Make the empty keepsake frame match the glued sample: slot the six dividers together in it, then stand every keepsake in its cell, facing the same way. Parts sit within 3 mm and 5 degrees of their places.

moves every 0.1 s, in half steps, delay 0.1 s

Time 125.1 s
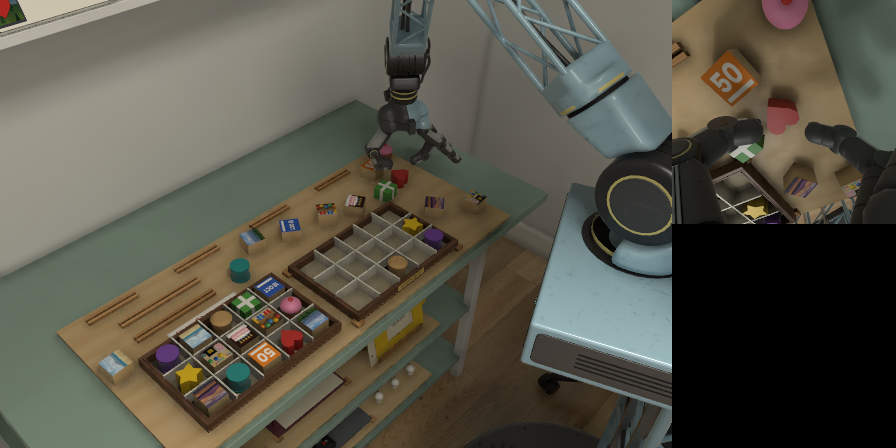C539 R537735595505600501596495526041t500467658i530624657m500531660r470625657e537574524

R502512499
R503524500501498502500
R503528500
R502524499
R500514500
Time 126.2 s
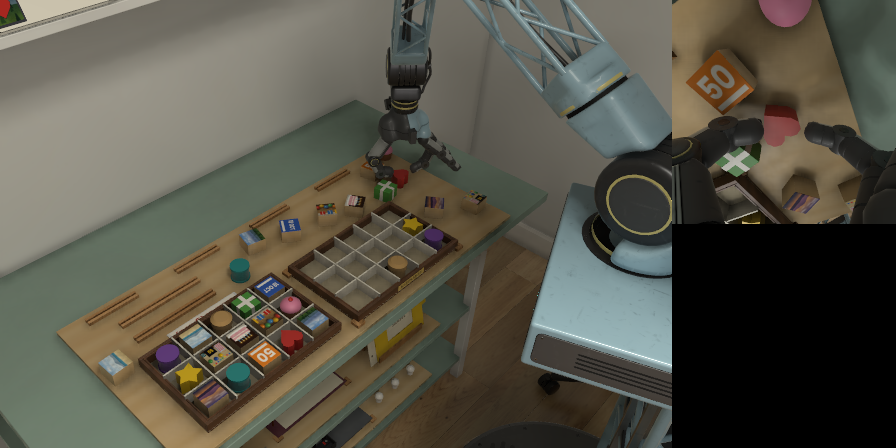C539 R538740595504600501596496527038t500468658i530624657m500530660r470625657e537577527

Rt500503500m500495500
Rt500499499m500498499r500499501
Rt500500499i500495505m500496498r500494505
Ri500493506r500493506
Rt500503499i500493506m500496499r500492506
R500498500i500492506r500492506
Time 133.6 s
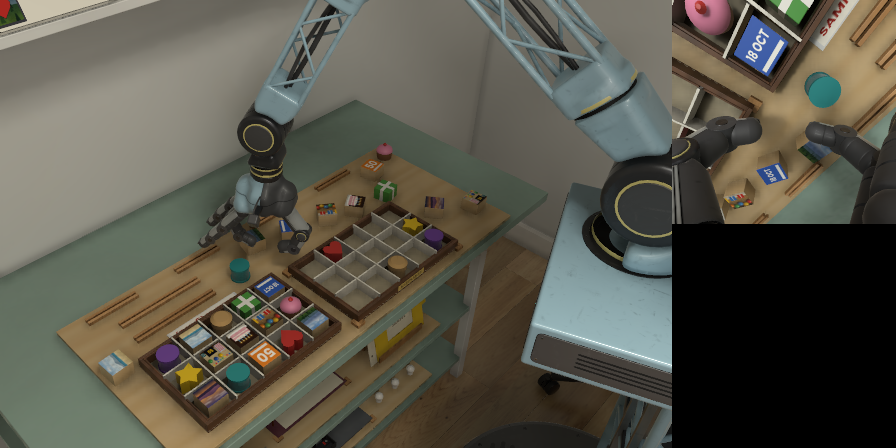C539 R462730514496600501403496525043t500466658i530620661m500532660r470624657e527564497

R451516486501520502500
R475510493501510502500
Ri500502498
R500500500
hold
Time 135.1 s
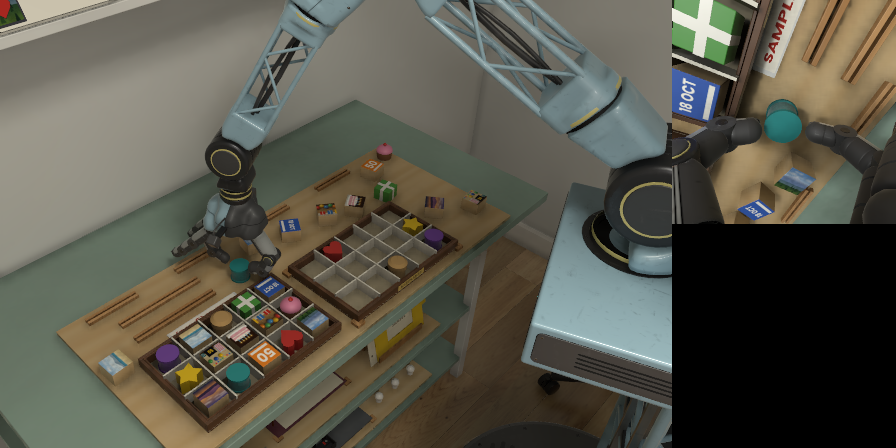C539 R451739511496600502408495539043t500466658i530623659m500532660r470624657e516574492

Rt500506500m500495500
Rt500505500m500495500
Rm500495500
Rt500498500m500499500
Rt500500499i500501499m500497498r500498502
Ri500497502m500496497r500495505
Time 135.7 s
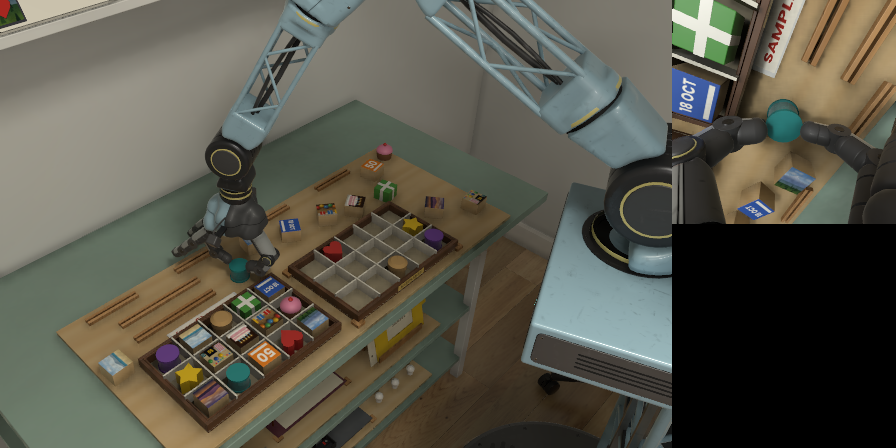C539 R451739511495600502408495539032t500471658i530622659m500527661r470624657e516574492

Rt500503499i500495504m500495498r500493506
R500498500i500495504r500492506
R500494500i500497502r500492506
R500490500r500492506
R500488500m500495499r500492505
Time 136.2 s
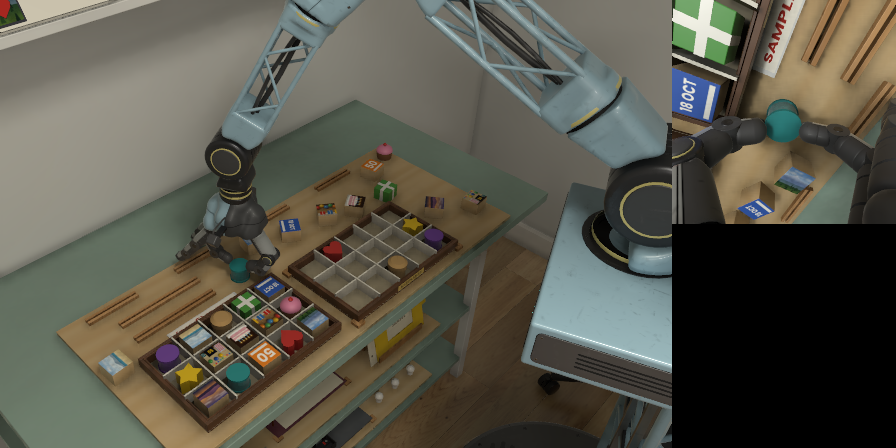C539 R451739511496600502408495539031t500471658i530612667m500525660r470615664e516574492

Ri500502498r500492505
hold
Rr500495503
hold
R502496499
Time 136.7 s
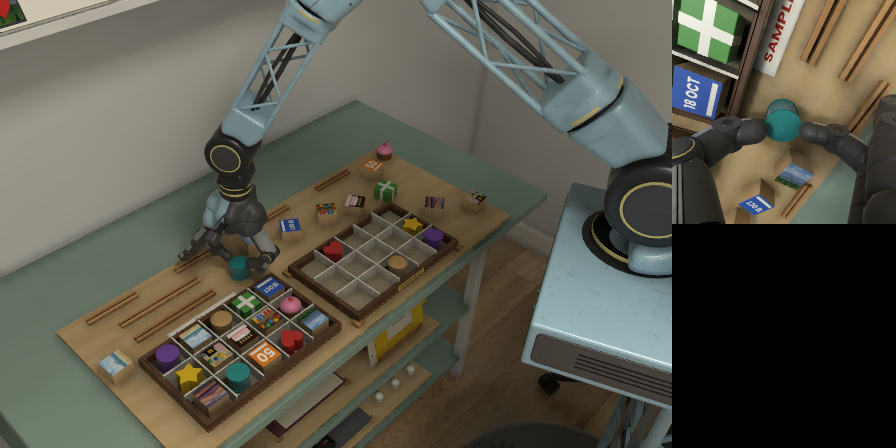C539 R450737511495600502408495539031t500471658i530607671m500525660r470606671e517573491

R500478500i500507495m500497499r500501500
R507458503t500502499i500508494r500503498
R536450519498504501500i500509494r500505497
R570454536497508500500i500508494r500505497
R595466550499512498500i500508494m500498499r500505497
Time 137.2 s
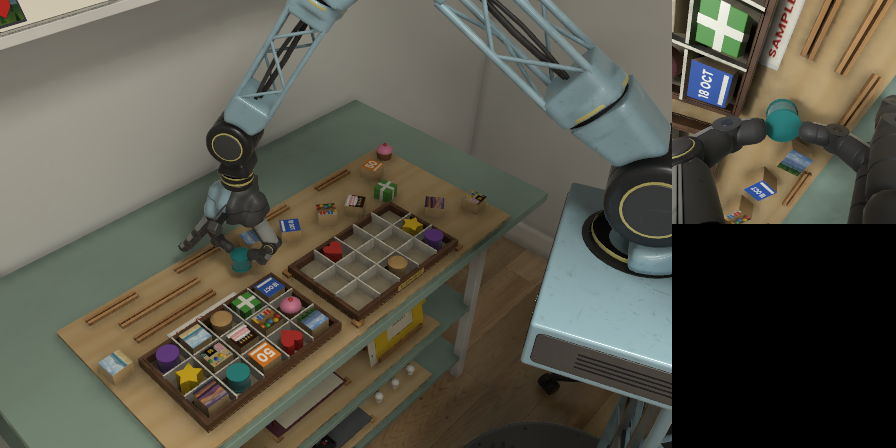C539 R453730512495600502409495540031t500471658i530609669m500525660r470606671e522567491

R605478553499514498500i500506495r500505497
R605488553500516500500i500506495r500504497
R607494556500516500500t500501499
R606496554499516498500r500502498
R606500554499516498500i500506495r500502498
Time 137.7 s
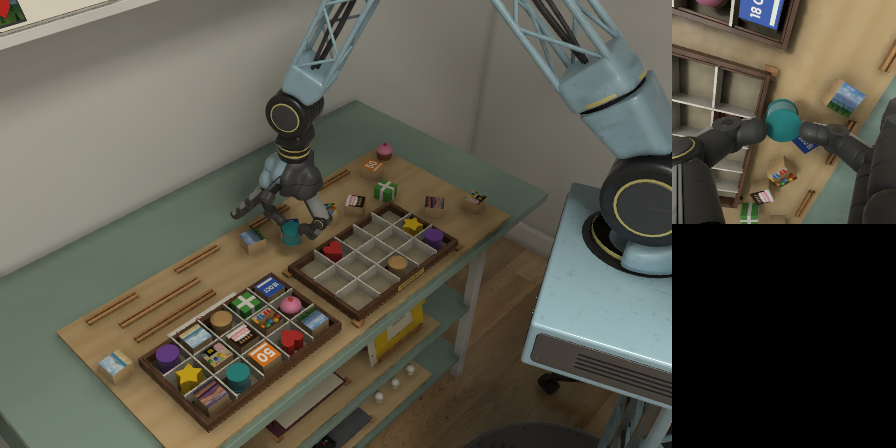C539 R479725525495600503414494551031t500471658i530613666m500525661r470613666e536556499

R606504554500516497500
R606508554500516497500r500502499
R602510552500516500500
R598514550500516500500
R578518540499514498500
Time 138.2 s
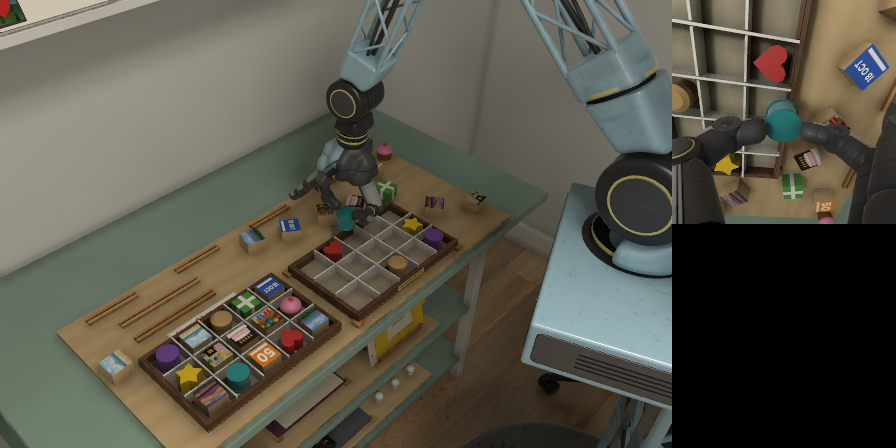C539 R506726539496600503422495563031t500471658i530615665m500525660r470616664e549552508

R553518526499512498500
R525510514
R510502503502502499500
hold
R499500498
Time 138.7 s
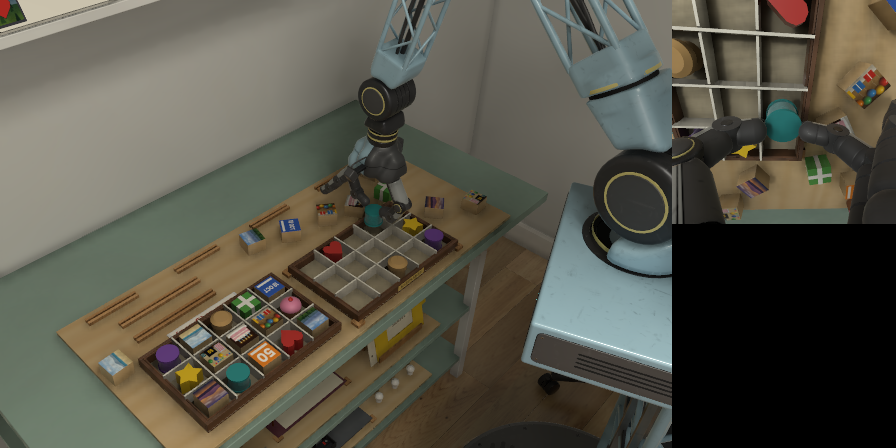C539 R519729546496600503428495569031t500471658i530615665m500525660r470616664e553553515

R500502500
R501510502
R500520500502500499500
R501530502
R500534500
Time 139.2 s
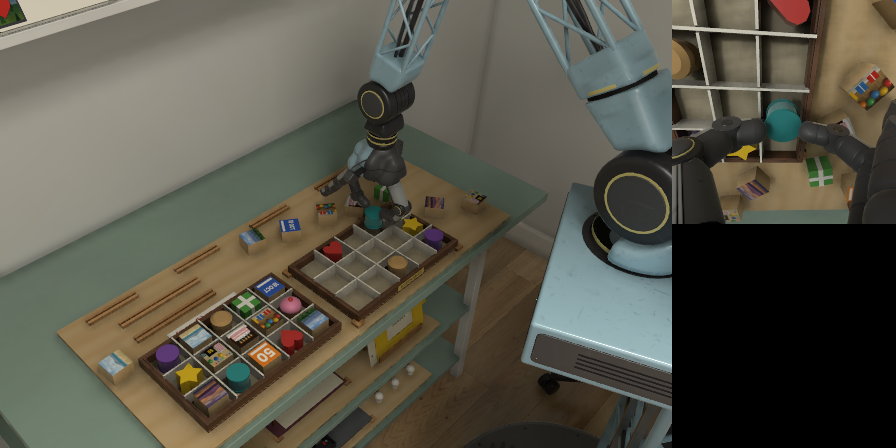C539 R519731546497600503428495569031t500471658i530615665m500525660r470616664e551554515

R500528500
R500520500t500501500i500504497
R500510500i500501499m500499500
Rt500499500i500499500m500501500
Ri500499501
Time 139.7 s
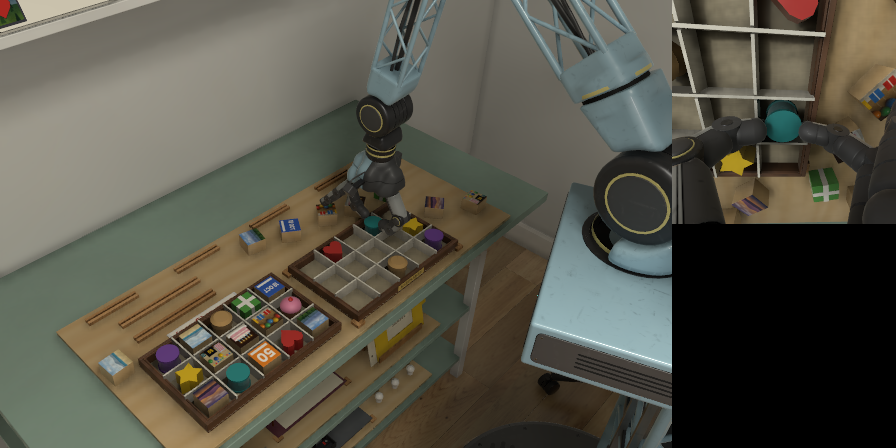C539 R519738546497600504428495569031t500471658i530616664m500525660r470616664e548559517

Rt500498500m500502500
Rt500496500i500503498m500505500r500504497
Rt500497500i500506495r500506495
Rr500507494
Ri500506495r500505495
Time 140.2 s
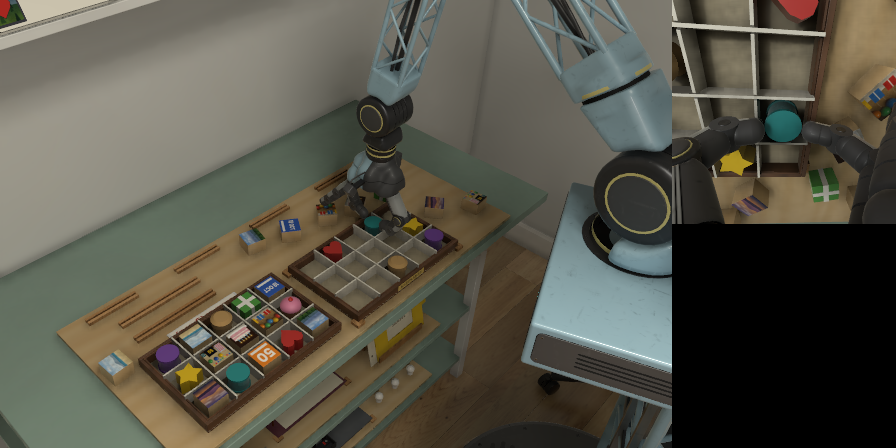C539 R519738546497600504428495569038t500468658i530617663m500529661r470619662e548559517

Ri500505496r500504497
hold
hold
R500482507i500502498
R501464522t500499500m500501499
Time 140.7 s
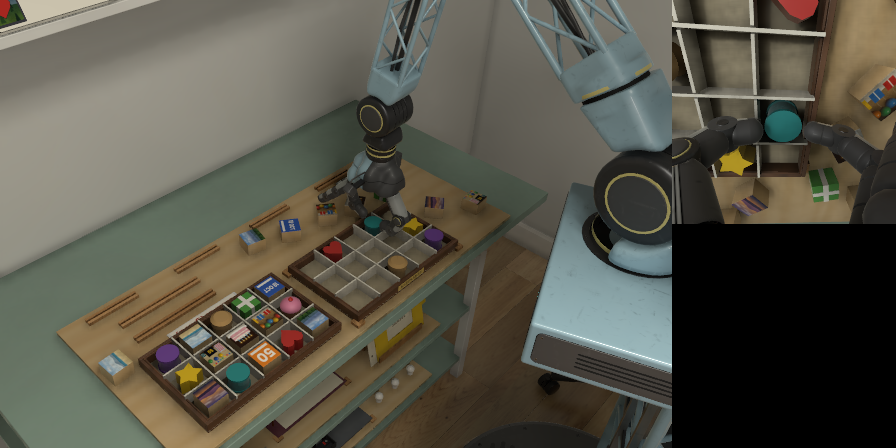C539 R519738546497600504428495569041t500467658i530623659m500531661r470625657e548559517

R502460558501496502500t500498500i500503497m500502499
R502470592500492500500m500502500
R503484616498490501500
R502490622498490501500
R505498623500488500500e546534570
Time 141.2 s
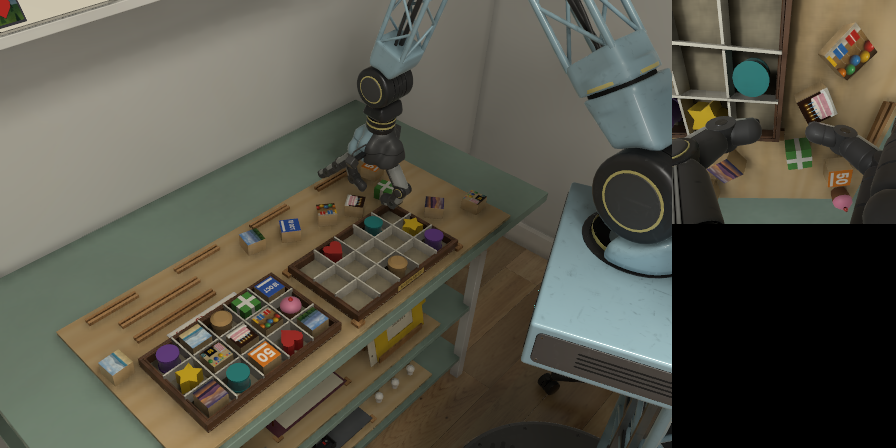C539 R519730563497600504425495566044t500465658i530622659m500532660r470624657e557557523

R502502622500488500500e542540568
R503510621500488500500e535548566
R503512614500488503500e526550560
R502516588501490502500e520544548
R503516562501492502500e513534535
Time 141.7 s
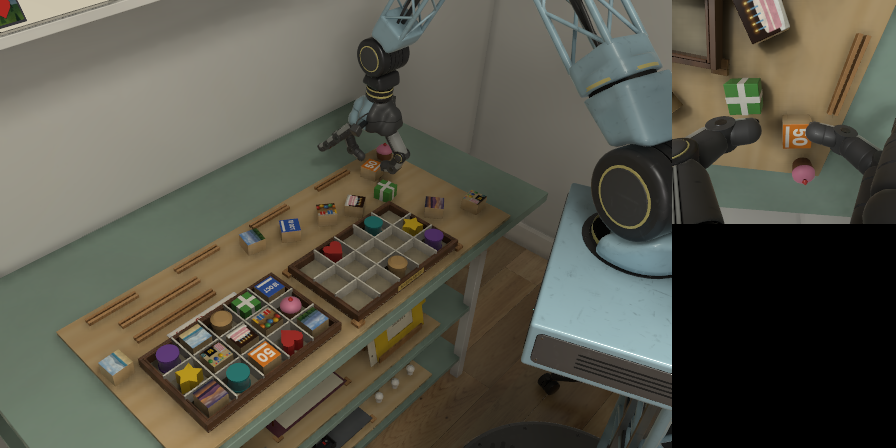C539 R520731594497600502418496557044t500465658i530622659m500532660r470624657e567568541

R499512530e506520518
R500504510
hold
hold
hold
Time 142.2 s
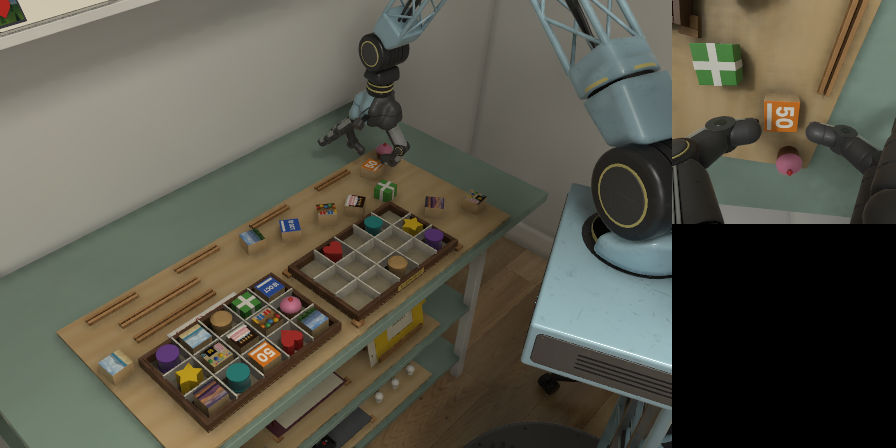C539 R520734602496600502416495554044t500465658i530622659m500532660r470624657e568573545

hold
R500512500
R500526500
R500532500
R500526500
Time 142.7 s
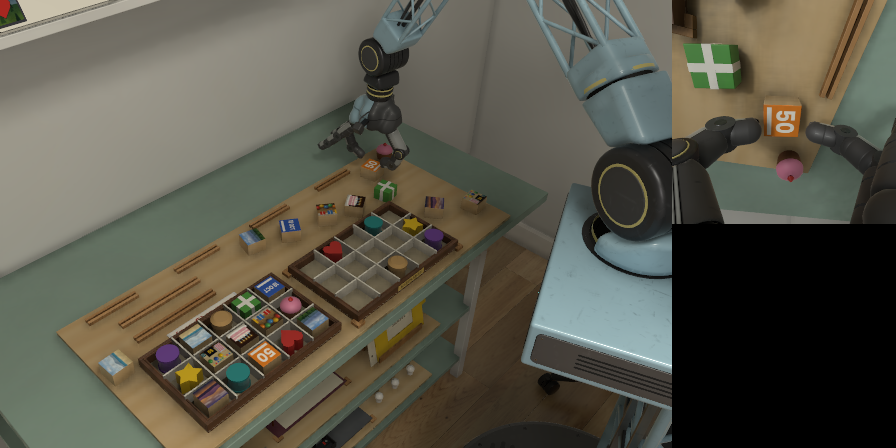C539 R520737602496600502416495554044t500465658i530622659m500532660r470624657e568575546

R502514499
hold
hold
Rt500504500i500502498m500498500
Rt500507500m500495500
Rm500495500
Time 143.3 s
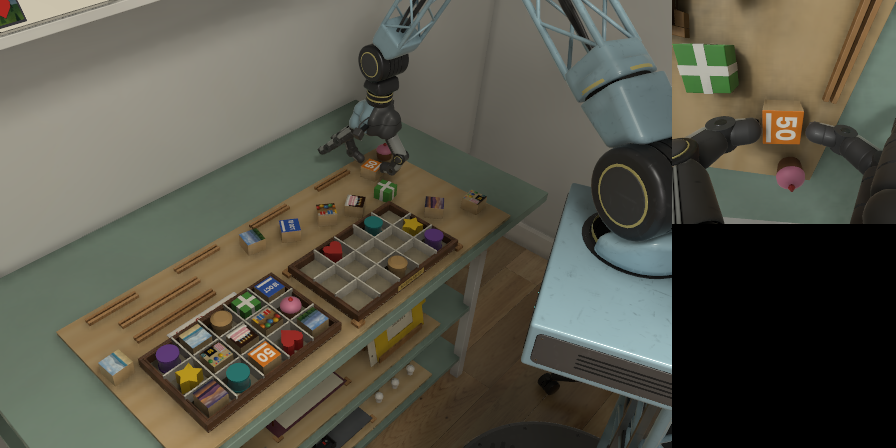C539 R520740602496600502416495554044t500465658i530622659m500532660r470624657e567577547

Rt500505500i500503497m500495500
Rt500498500m500499500
Rt500500499i500503498m500497499r500499501
Rt500501499i500499501m500495498r500495504
R500498500i500495504m500496498r500492506
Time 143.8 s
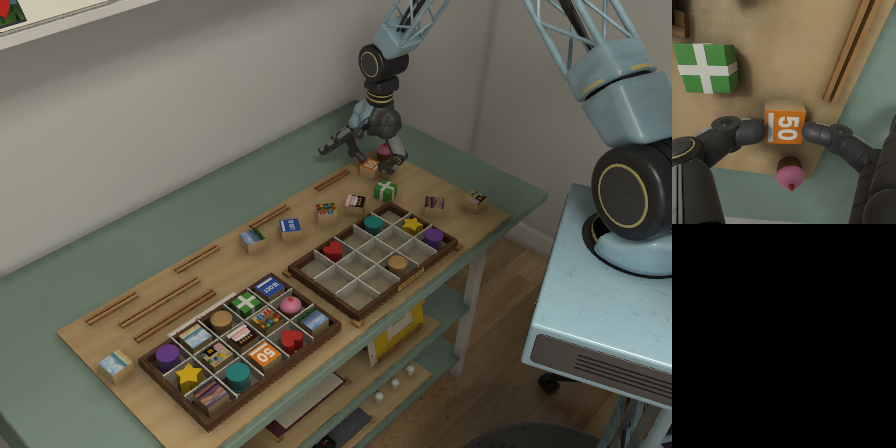C539 R520739602496600502416495554035t500470658i530621660m500528660r470624657e567577547

R500496500t500502500i500493506m500496499r500492507
R500492500t500503499i500493505r500492506
R500488500i500495504m500496499r500492506
Rm500495499
Ri500495503r500495503
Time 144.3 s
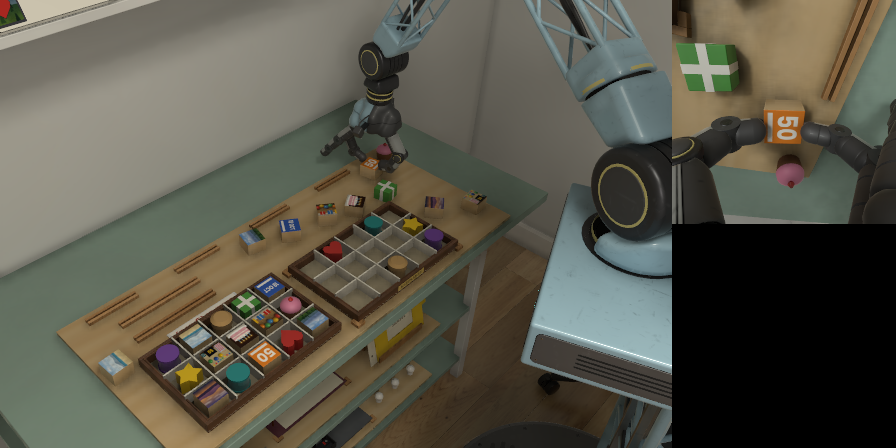C539 R520738602496600503416495554034t500470658i530614666m500527660r470613667e567576547

Ri500499501m500495498r500496502
hold
R500496500i500498501r500496502
R500476500i500501499m500496498r500498501
R499456491t500502499i500503498m500497498r500501500
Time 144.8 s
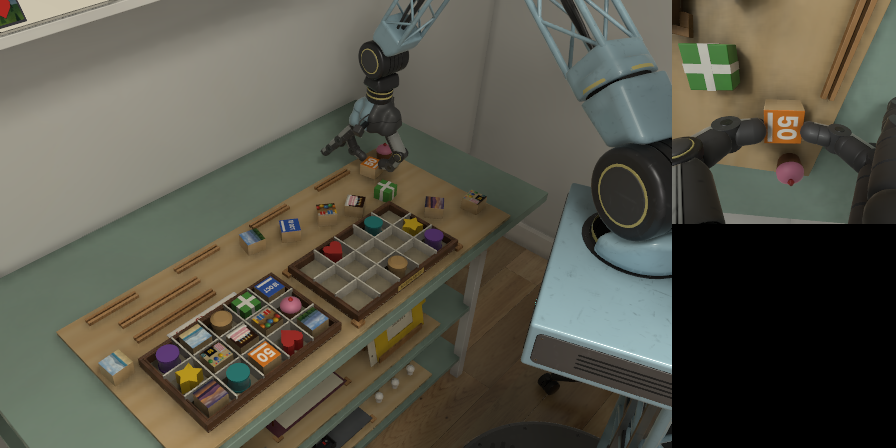C539 R520737602496600502416495554034t500470658i530612668m500527660r470606670e567576547

R493446456502504499500i500508494m500497499r500503498
R486452416499506498500i500508494r500504497
R479466389499508498500r500504497
R479478379500508500500i500506496r500505497
R477488376500510500500i500505496m500498499r500504497
